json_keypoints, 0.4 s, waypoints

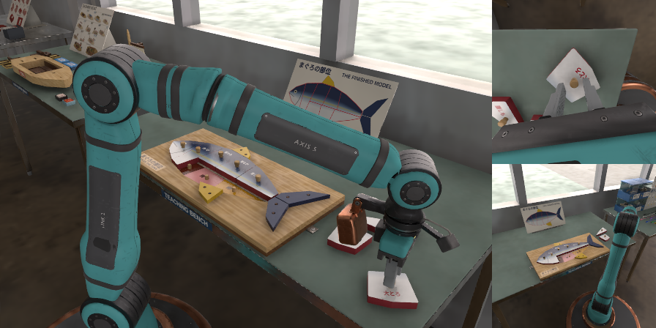R 295 -600 50, 0 0 -100, -100 2 0, 32. Base. Camera -371 -709 663, 72 49 -49, 55 -83 -3
{"arm": {"points": [295.3, -599.8, 170.1, 320.9, -599.9, 50.0, 269.0, -599.1, 50.1]}, "base": [0.0, 0.0, 0.000]}

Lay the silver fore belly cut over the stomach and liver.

{"arm": {"points": [295.2, -599.8, 151.5, 320.8, -599.9, 31.4, 268.9, -599.1, 31.6]}, "base": [0.2, -0.1, 0.000]}
